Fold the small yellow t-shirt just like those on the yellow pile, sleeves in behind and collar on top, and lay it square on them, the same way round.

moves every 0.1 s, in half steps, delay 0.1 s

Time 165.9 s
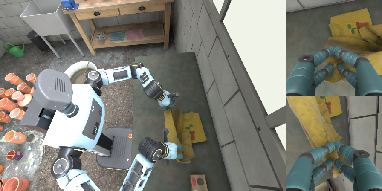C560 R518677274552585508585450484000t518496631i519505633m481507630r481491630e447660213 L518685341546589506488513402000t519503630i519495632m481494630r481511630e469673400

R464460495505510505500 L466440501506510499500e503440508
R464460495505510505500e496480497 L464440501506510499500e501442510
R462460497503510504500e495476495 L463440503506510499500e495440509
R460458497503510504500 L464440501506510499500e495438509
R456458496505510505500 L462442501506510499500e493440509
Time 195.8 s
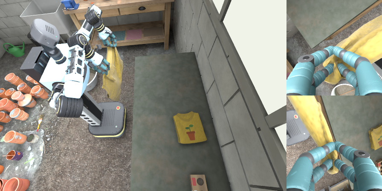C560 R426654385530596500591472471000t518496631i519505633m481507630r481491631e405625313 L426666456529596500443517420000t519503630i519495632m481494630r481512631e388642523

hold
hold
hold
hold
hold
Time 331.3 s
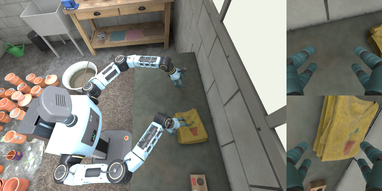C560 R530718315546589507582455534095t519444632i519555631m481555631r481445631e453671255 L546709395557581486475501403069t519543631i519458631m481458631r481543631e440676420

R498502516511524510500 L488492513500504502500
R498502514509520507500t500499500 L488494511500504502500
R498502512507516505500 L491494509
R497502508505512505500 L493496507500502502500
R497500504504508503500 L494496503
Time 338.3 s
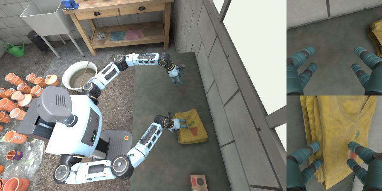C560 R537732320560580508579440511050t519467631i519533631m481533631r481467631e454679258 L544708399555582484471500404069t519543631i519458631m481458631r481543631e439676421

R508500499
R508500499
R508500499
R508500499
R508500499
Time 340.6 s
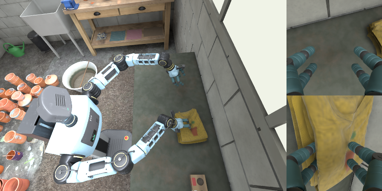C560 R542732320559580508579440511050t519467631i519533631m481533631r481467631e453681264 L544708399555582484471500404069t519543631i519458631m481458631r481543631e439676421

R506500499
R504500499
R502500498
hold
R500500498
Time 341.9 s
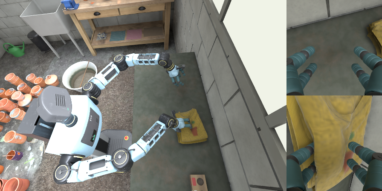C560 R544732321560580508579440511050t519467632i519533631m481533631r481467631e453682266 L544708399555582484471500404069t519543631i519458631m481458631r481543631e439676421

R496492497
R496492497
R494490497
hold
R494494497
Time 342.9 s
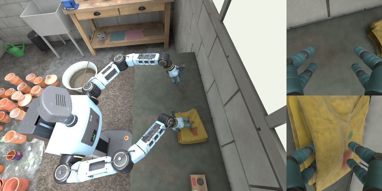C560 R542731320560580508579440511050t519467631i519533631m481533631r481467631e453680262 L544708399555582484471500404069t519543631i519458631m481458631r481543631e439676421

R471496494
R469498494e501486476
R469498494
R469496494
R471494494
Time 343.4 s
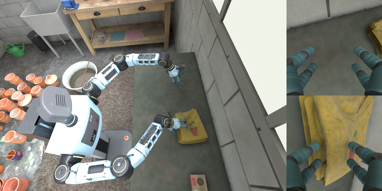C560 R536730320560580508579439511050t519467631i519533631m481533631r481467631e454677256 L544708399555582484471500404069t519543631i519458631m481458631r481543631e439676421

R473490494
R473488494
R473484494
R473482494
R474480495
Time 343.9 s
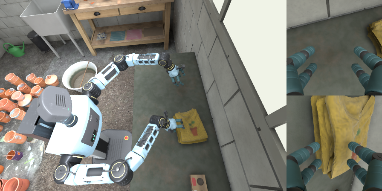C560 R530728319560580508579439511050t519467631i519533631m481533631r481467631e454674251 L544708399555582484471500404069t519543631i519458631m481458631r481543631e439676421

R478482495
R482484496
R486488496
R490492499
R494494497
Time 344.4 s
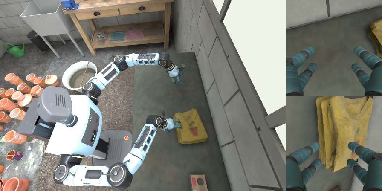C560 R526725318560580509579440511050t519467631i519533631m481533631r481467631e453672248 L544708399555582484471500404069t519543631i519458631m481458631r481543631e439676421

hold
hold
hold
R495498491500498500500
R492494483
R488490466500494500500
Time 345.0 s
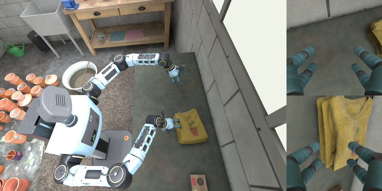C560 R526725318560580509579440511050t519467631i519533631m481533631r481467631e453672247 L544708399555582484471500404069t519543631i519458631m481458631r481543631e439676421

R484484451500494500500e489484446
R481480435500490500500
R478476426500490500500
R474476422500488500500
R474474420500488500500
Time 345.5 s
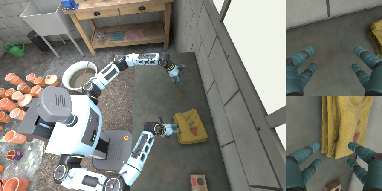C560 R523721306559580512578439516050t519467631i519533631m481533631r481467631e450669232 L544708399555582484471500404069t519543631i519458631m481458631r481543631e439676421

R475476418500488502500
R475476418500490502500e462494424
R477476418500490502500e457492428
R476474420500490500500
R478476426500490500500
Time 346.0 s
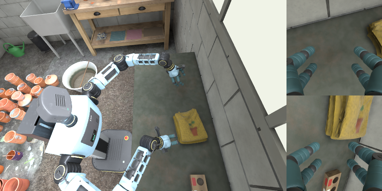C560 R517716289558580518576440523050t519467631i519533631m481533631r481467631e441668215 L544708399555582484471500404069t519543631i519458631m481458631r481543631e439676421

R481478435500490500500
R484484451
R488490466500494502500
hold
R497498492
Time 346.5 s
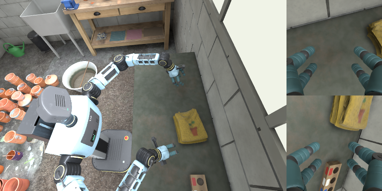C560 R514712278557580521575440527050t519467631i519533631m481533631r481467631e434668207 L544708399555582484471500404069t519543631i519458631m481458631r481543631e439676421

hold
hold
hold
L499498492
L500498482
L501500464500498498500
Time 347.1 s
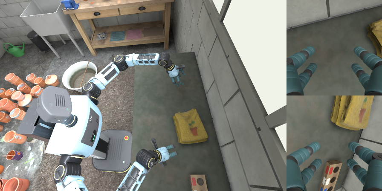C560 R514712277556580521575440528050t519467631i519533631m481533631r481467631e434668206 L544708398555582484471500404069t519543631i519458631m481458631r481543631e440676421

L503500446500494498500t500499500i500501500m500501500r500499500e514492486
L506500424499492496500e519488480
L510498409499490496500m500500499
L510500394499488496500t500495500i500507500m500506500r500493500
L512502385501488496500t500497500i500503500m500503500r500497500
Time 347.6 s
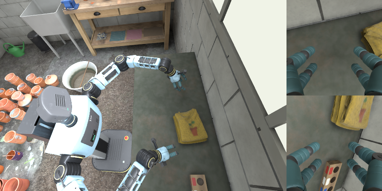C560 R514712277556580521575440528050t519467631i519533631m481533631r481467631e434668207 L546708384557581486476500403068t519542631i519458631m481458631r481542631e443674416

L510502380501488494500t500493500i500510500m500509500r500491500
L510504384499486494500t500499500i500501500m500501500r500499500
L507506390499486494500
L506508396499486494500t500501500i500498500m500499500r500501500e537492438
L505510402499486496500i500499500e535490434
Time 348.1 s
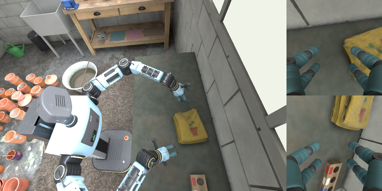C560 R514712277556580521575440528050t519467631i519533631m481533631r481467631e434668207 L549710360561579492486501401058t519537631i519464631m481463631r481537631e452673405

L504510408499486494500t500499500i500501500m500501500r500499500
L504512414499486494500t500496500i500507500m500507500r500493500
L501514419499486494500t500497500i500502500m500503500r500498500
L500516425499486496500t500494500i500509499m500509499r500491499
L499516429501486496500t500499500i500501500m500501500r500499500
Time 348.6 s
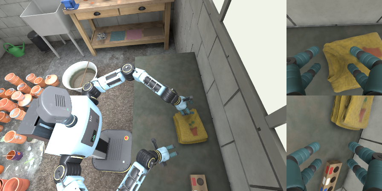C560 R514712277556580521575440528050t519467631i519533631m481533631r481467631e434668206 L550712341564577499497501400052t519535631i519467631m481467631r481533631e458673391

L499518433501486494500t500499500i500499500
L498520439501488494500i500497500m500497500r500503500
L497528449499490496500i500498500m500498500r500502500e509508451
L495536459
L494544469
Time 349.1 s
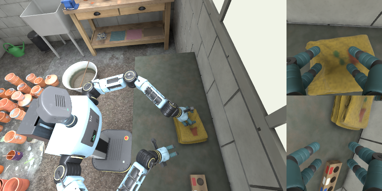C560 R514712277556580521575440528050t519467631i519533631m481533631r481467631e434668206 L551717328566575505507500400050t519533631i519467631m481467631r481533631e461674380

L495546477
L494538485
L495524493
L496514497
L496508499
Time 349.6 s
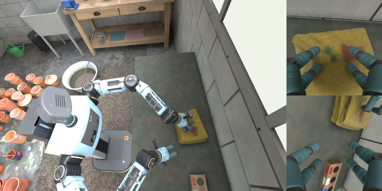C560 R514712277556580521575440528050t519467631i519533631m481533631r481467631e434668206 L550726323566575505507500400050t519533631i519467631m481467631r481533631e461678377

L498508502
L496512501
L496514501
L496514501
L496510501
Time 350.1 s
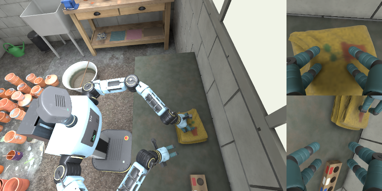C560 R514712277556580521575440528050t519467631i519533631m481533631r481467631e434668206 L550728323566575505507500400050t519533631i519467631m481467631r481533631e461679377

L496508501
L496506501
L494506501
L494504501
L492502499
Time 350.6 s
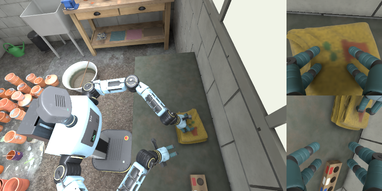C560 R514712277556580521575440528050t519467631i519533631m481533631r481467631e434668206 L549730323566575505507500400050t519533631i519467631m481467631r481533631e461680377

L490502501
L488502500
L484502500
L484500498
L486500498r500501500
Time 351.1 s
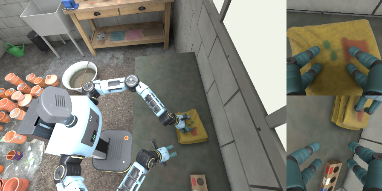C560 R514712277556580521575440528050t519467631i519533631m481533631r481467631e434668206 L547731323567574505507500400050t519533631i519467631m481467631r481533631e461680379

L488498498
L492492501
L494484501
L496474501e498482500
L496466503
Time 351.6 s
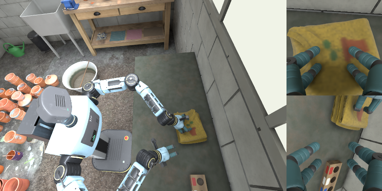C560 R514712277556580521575440528050t519467631i519533631m481533631r481467631e434668206 L546729323567575505507500400050t519533631i519467631m481467631r481533631e461679380

L496460503
L494460503
L496464501
L496472501
L496482501
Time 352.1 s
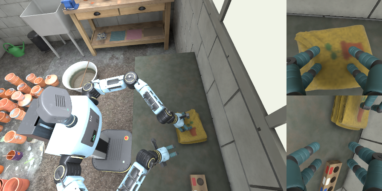C560 R514712277556580521575440528050t519467631i519533631m481533631r481467631e434668206 L545722323567575505507500400050t519533631i519467631m481467631r481533631e461675380

hold
hold
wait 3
L500500502
hold
hold
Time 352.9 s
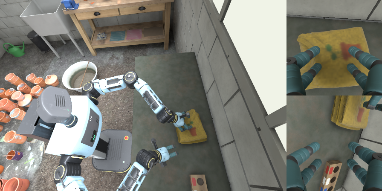C560 R514712277556580521575440528050t519467631i519533631m481533631r481467631e434668206 L545720323566575505507500400050t519533631i519467631m481467631r481533631e461674381

hold
L497496506
L494492511
L493484523
L489476535
L487466551
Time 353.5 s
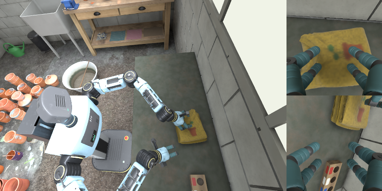C560 R514712277556580521575440528050t519467631i519533631m481533631r481467631e434668206 L544718326566575505507500400050t519533631i519467631m481467631r481533631e460674384

L484460560
L480460572e477480564
L479464580t500501500m500499500e473484569
L478472586500502502500e468488572
L478482588501504504500i500499500r500501500e466496570
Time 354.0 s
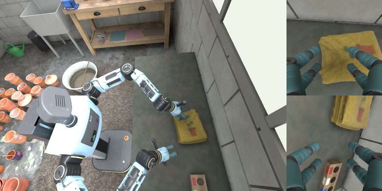C560 R514712277556580521575440528050t519467631i519533631m481533631r481467631e434668206 L540711341567574504507500400051t519534631i519467631m481467631r481534631e455670398

L480488588501508504500t500501500m500499500e462500570
L480492590501508506500t500502500i500498500m500498500r500502500
L480492590501510506500
L480492592501510508500i500498500m500498500r500502500
L480494592501510508500
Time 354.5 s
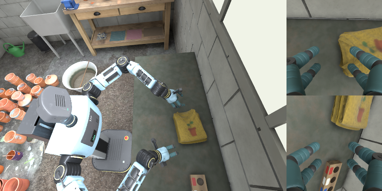C560 R514712277556580521575440528050t519467631i519533631m481533631r481467631e434668206 L536709361564577500500501400054t519535631i519465631m481465631r481535631e446671413

L480494592499510508500t500501500i500498500m500498500r500502500
L479496594499510506500e453506548
L479496594501510506500t500502500i500498500m500498500r500502500
L482496590501508506500
L483496584501508506500i500498500
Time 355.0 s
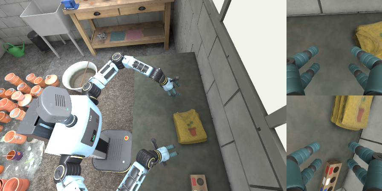C560 R514712277556580521575440528050t519467631i519533631m481533631r481467631e434668206 L532708381560580496492501400058t519537631i519463631m481463631r481537631e435673424

L484498573499506506500m500499500
L486498559499506504500
L490498541
L495498526502502502500
L496498514
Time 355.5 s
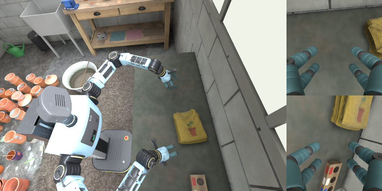C560 R514712277556580521575440528050t519467631i519533631m481533631r481467631e434668206 L530708393557582493488500401059t519537631i519462631m481463631r481537631e429675428

hold
hold
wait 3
L499498496
hold
L497498496
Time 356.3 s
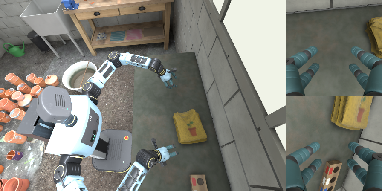C560 R514712277556580521575440528050t519467631i519533631m481533631r481467631e434668207 L530708394557582494488500401059t519537631i519462631m481463631r481537631e430675428

hold
hold
hold
hold
hold
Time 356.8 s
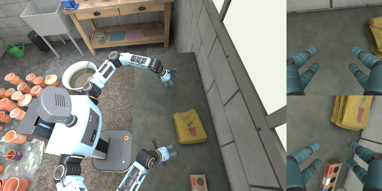C560 R514712277556580521575440528050t519467631i519533631m481533631r481467631e434668207 L530708393557582494488500401059t519537631i519462631m481463631r481537631e429675428

hold
hold
hold
hold
hold
